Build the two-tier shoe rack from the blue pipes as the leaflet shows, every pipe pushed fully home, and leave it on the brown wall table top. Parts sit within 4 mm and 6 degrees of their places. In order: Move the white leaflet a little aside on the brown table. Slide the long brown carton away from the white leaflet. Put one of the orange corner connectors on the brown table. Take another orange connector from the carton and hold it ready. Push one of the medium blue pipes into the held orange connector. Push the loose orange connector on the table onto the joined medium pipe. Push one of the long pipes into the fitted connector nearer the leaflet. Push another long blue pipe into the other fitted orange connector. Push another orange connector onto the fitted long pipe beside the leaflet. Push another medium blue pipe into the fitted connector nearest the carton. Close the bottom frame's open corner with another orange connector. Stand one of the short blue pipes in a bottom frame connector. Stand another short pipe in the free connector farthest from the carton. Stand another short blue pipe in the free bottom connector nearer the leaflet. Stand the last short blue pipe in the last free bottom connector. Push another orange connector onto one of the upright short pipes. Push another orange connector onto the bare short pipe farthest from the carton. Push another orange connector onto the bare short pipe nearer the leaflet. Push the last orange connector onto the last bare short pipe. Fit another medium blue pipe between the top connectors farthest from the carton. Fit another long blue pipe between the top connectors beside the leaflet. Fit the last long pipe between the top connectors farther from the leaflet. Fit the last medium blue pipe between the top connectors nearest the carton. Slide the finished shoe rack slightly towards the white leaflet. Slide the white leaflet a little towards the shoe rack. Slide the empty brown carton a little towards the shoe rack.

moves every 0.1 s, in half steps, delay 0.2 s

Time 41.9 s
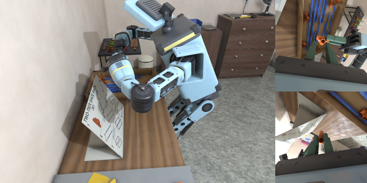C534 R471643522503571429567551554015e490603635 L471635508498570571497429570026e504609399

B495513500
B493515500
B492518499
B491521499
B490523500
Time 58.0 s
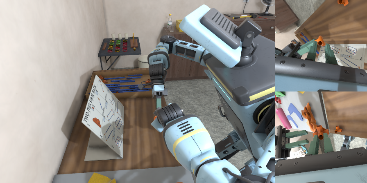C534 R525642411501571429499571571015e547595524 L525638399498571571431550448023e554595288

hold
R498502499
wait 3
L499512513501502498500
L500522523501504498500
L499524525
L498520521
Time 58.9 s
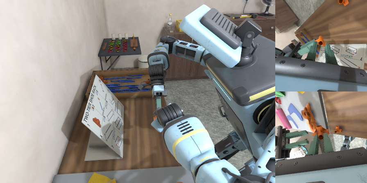C534 R525642411501571430499570571015e547595523 L525640400499571571430551449023e552597290

L501516515e490496513
L501514513
L499510508
R500502500
hold
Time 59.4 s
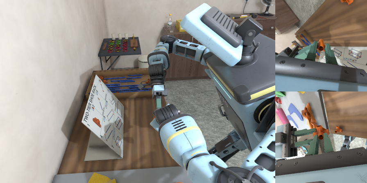C534 R525642411501571429499571571015e547594523 L525645405500571571430551449023e549597294

L500498500500500500477
hold
hold
R500500500500498500500
hold
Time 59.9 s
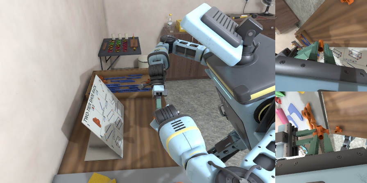C534 R525642411501571430499570571015e547594523 L525645405500571571430551449016e549597294

hold
R500500500500500500511
hold
hold
hold
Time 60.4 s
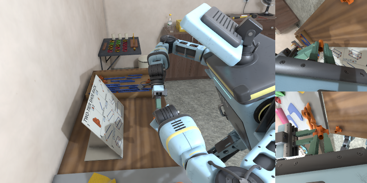C534 R525642411501571430499570571026e547594523 L525645405500571571430551449015e549597294

R501498503 L501498498
R501486513 L500494494
R499474525 L499490491
R498468532 L500492494
R501470530
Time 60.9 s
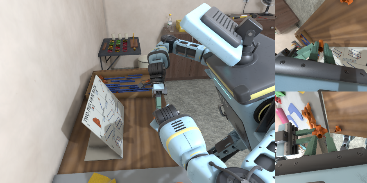C534 R525639414501571430499570571026e549594526 L525643404500570571430551449015e550597293

R502482518
hold
R498500499
hold
hold
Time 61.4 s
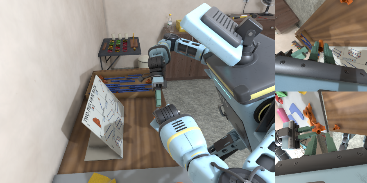C534 R525635418501571430499570571026e552593529 L525643404500571571430551449015e550597292

B502497500
B506491500
B510484500
B513478500
B516474499
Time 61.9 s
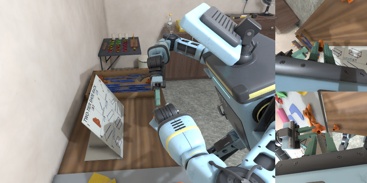C534 R523635420501571430498570571026e551593530 L523643406500570571430551450015e549597294

B519471499
B521468499
B522466500
B522466500
B521467500
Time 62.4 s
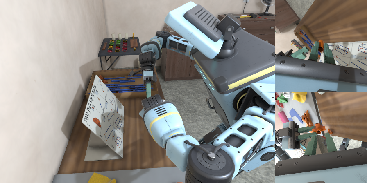C534 R511635438501571430499570571026e539593549 L511643424500571571430551450015e537597313

B519469499
B517472499
B515477499
B512482500
B508487500
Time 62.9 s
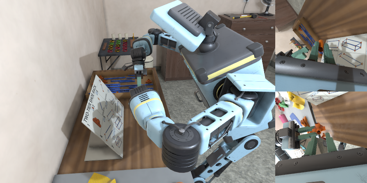C534 R500635455501571429499571571026e529593565 L501643441500571571430551450015e526597329

B504494500
hold
hold
hold
hold
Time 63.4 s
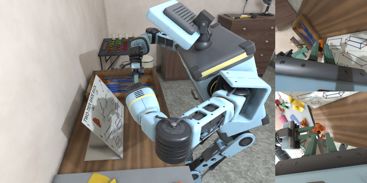C534 R498635458501571430499570571026e527593568 L499643444500571571430551450015e524597332

R498502506500500500493
R488510525506500502500
R476520551511502504500
R465528574514502508500
R458534587518502509500
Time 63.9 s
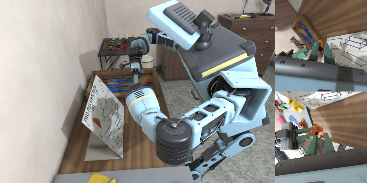C534 R496638463499574433498567574019e529594571 L499643444500571571430551450015e524597332

R456536590521504508500
R456534592520504510500
R456534592518502509500
R456536592519502507500
R456536590521504508500
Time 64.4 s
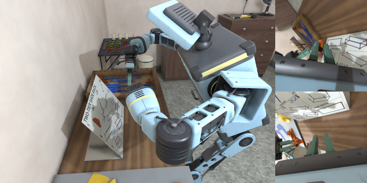C534 R485646486492583445495555583019e536596577 L498643444500571571430551450015e524597332

R456534590520504510500e518498514
R456534592520502510500
R456530592520502510500
R456530592520504510500
R456536592521504508500
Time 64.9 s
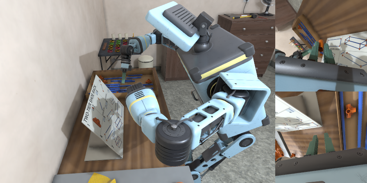C534 R472656514483591462493537593019e542599582 L498643444500571571430551450015e523598332

R456534592520504510500
R456532590520502510500e500500500
R458532593520502510500
R456530592520504510500
R458534593521504508500
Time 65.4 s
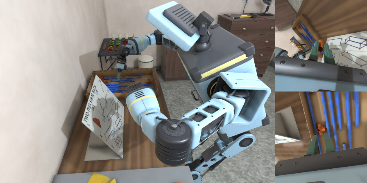C534 R459665539474594480493519598019e543600582 L498643444500571571430551450015e523597332

R455532590518502509500
R459534583518502509500
R466534572516504508500
R478540545510502506500
R491542518
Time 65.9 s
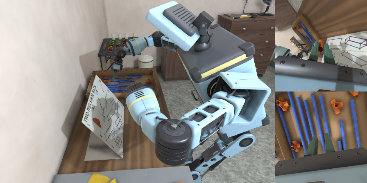C534 R448675563467594497495502600019e540604580 L498643444500571571430551450015e523597332

R497526503
R500508500
hold
hold
hold
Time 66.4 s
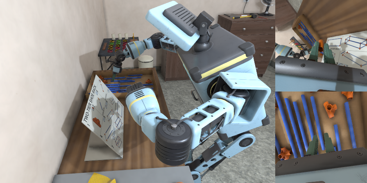C534 R447681565465594498495500600019e539606580 L498643444500571571430551450015e523597332

hold
hold
R501500498
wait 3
R500522496e493498495
R498544493501500498500e483510489
R498544495e489516489
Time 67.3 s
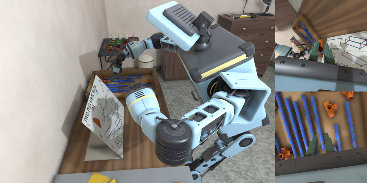C534 R447681565465594498495500600019e538606579 L498643444500571571430551450015e523598332

R499536497e490516492
R500530500e496508494
R503530499e491514495
R498514499
hold
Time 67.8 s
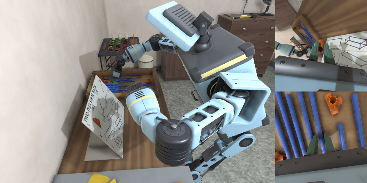C534 R447692564466594499495500600019e536610577 L498643444500571571430551450015e523598332

R503512499499500497481
hold
hold
R503512499
hold
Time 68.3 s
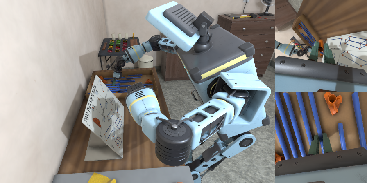C534 R447692564466594498495500600011e536610577 L499643444500571571430551450015e523598332

hold
R503492499
R503472499
R500452500
R501446498
R500446500
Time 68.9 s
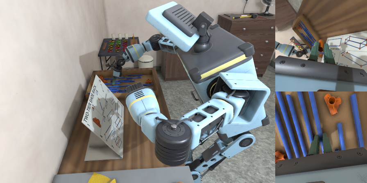C534 R447686564467594498495500600011e537608578 L498643444500571571430551450015e523598332

R500446500
R500448500
R500452500
R500472500
hold
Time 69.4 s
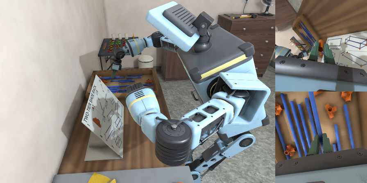C534 R447672564466594498495500600011e540603580 L498643444500571571430551450015e523598332

R498500499
hold
B500501500
B498503500
B495508500
B492513500
